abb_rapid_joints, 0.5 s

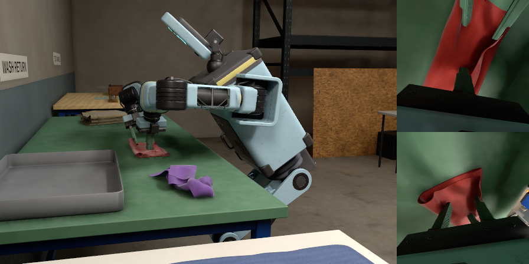R joints 121 41 -88 110 111 -72 -21, 439 -81 26, -25 42 -87, -96 0 28, 52. L joints 130 27 -97 120 -92 69 18, 426 19 17, 7 -25 -96, -97 -26 0, 0. Torso joints 287. Base. Camera 581 1567 339, -22 -96 -17, -97 22 1
T_ROB_R: MoveAbsJ [121.2,40.6,-88.5,109.8,111.4,-72.4,-20.8], vmax, fine, tool0;
T_ROB_R: g_MoveTo 52.3;
T_ROB_L: MoveAbsJ [130.4,27.3,-96.9,119.6,-92.4,69.2,18.1], vmax, fine, tool0;
T_ROB_L: g_MoveTo 0.0;
Set_torso [286.9];
Set_base [0.0,0.0,0.0];

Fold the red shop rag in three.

T_ROB_R: MoveAbsJ [121.8,43.0,-89.8,118.2,100.8,-67.5,-15.4], vmax, fine, tool0;
T_ROB_R: g_MoveTo 60.5;
T_ROB_L: MoveAbsJ [130.3,27.3,-97.0,119.5,-92.3,69.2,18.0], vmax, fine, tool0;
